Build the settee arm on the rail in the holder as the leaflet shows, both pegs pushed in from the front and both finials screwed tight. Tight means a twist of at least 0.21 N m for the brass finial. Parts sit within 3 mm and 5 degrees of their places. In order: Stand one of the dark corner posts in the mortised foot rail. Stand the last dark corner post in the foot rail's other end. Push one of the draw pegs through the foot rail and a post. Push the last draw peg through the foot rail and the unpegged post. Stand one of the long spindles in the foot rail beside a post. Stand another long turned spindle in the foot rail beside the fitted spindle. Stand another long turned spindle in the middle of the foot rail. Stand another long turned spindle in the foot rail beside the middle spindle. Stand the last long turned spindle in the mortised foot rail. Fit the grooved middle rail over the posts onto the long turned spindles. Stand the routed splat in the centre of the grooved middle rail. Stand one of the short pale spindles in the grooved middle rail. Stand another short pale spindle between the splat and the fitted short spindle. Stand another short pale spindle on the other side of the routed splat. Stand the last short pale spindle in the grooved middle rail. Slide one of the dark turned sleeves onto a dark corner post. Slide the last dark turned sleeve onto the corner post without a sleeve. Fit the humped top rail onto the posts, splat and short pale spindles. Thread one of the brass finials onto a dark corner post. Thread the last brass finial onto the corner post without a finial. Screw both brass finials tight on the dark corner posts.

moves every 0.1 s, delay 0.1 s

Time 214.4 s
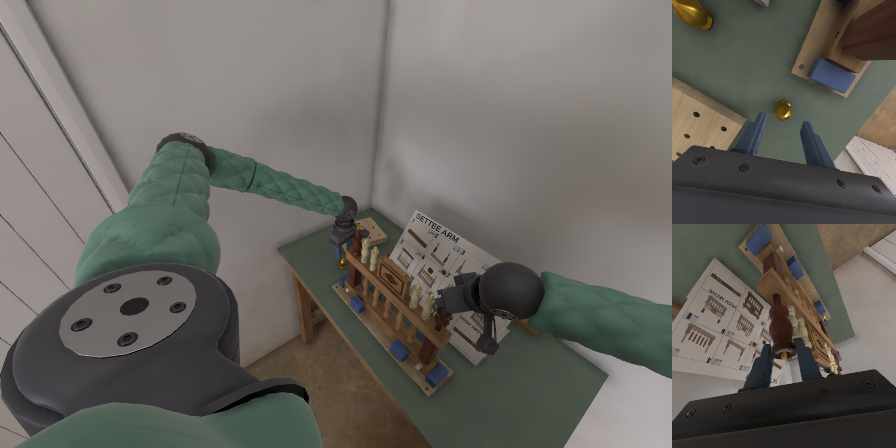C538 R563635347491585553401500483031e665569239 L508691445500600500429500430048e411568398

R499518498501500500500
R499512498
R500509498
R500505498
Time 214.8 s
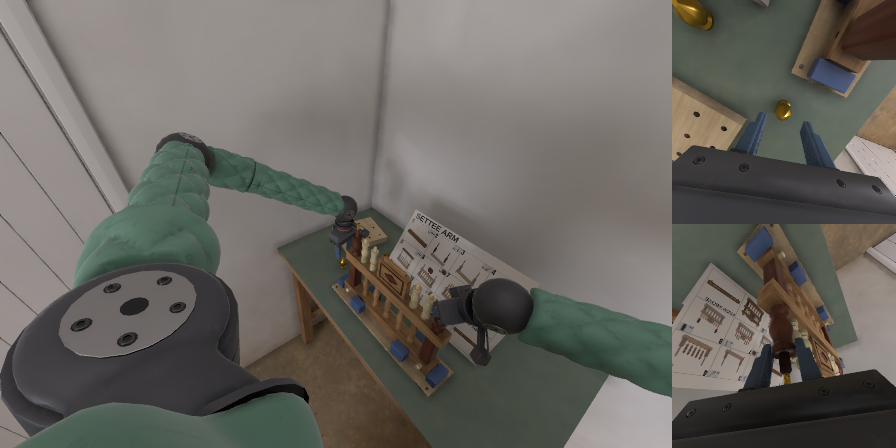C538 R563644347492584553401501483031e664576239 L508691445500600500429500430048e411568398

R500502498
hold
hold
R500502498499500500510
R500502498499500500508
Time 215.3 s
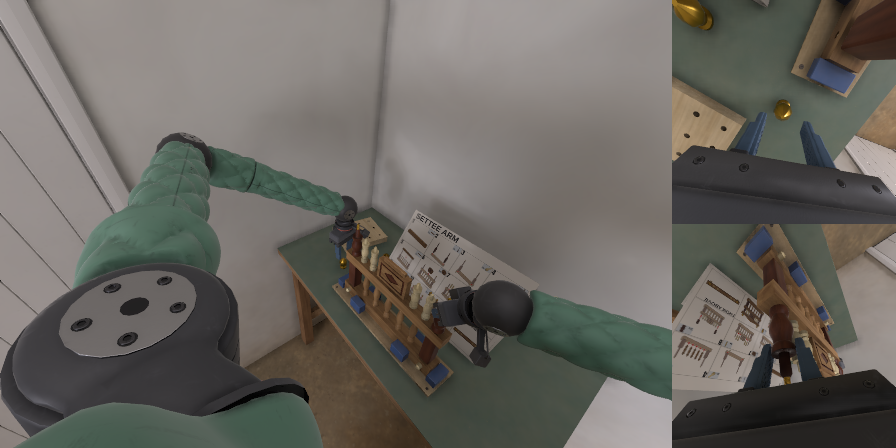C538 R564644348491584554401501483031e664577239 L508691445500600500429500430048e411568398

hold
hold
R499496497
R500492495
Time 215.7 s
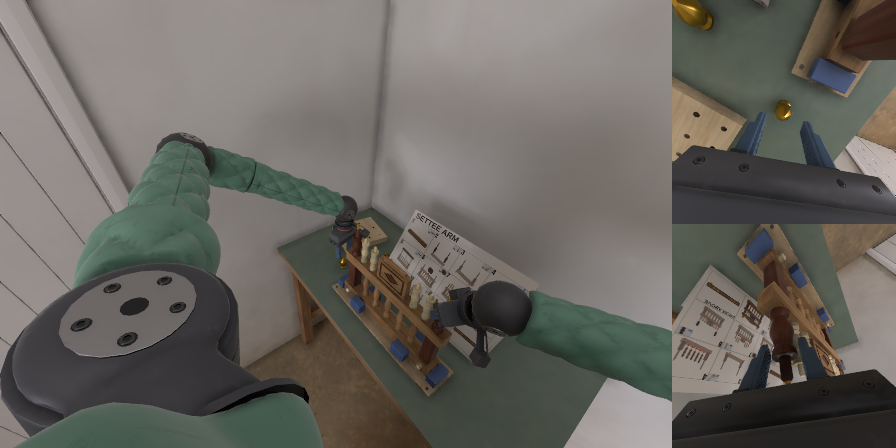C538 R564645347491584553401500483039e664577239 L508691445499600500429499430048e411568398

R501486491
R502480488
R502471485e505482494
R502461483500501500500e508473492
